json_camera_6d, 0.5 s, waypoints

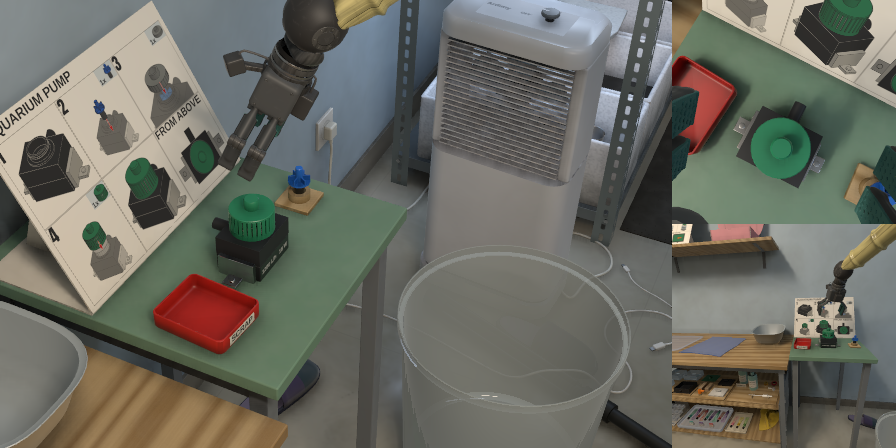R -122 -105 1567, -42 68 60, 25 -55 80, 112. Camera 1109, 1 -78 -63
{"arm": {"position": [-0.122, -0.105, 1.567], "rotation": [-0.873, -0.483, -0.063, 0.246, -0.550, 0.798], "gripper": 0.112}}

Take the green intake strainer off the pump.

{"arm": {"position": [-0.129, -0.110, 1.578], "rotation": [-0.887, -0.437, -0.150, 0.173, -0.616, 0.768], "gripper": 0.112}}
